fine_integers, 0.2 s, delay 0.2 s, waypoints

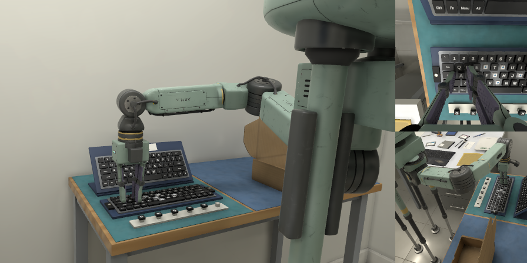R 595 330 24, 0 0 -100, 24 -97 0, 24. Camera -260 420 352, 94 -30 -17, -29 -95 5
59470,32979,2355,31161,3846,19,2437

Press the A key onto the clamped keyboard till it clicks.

59534,32691,2753,31170,3710,10,2360
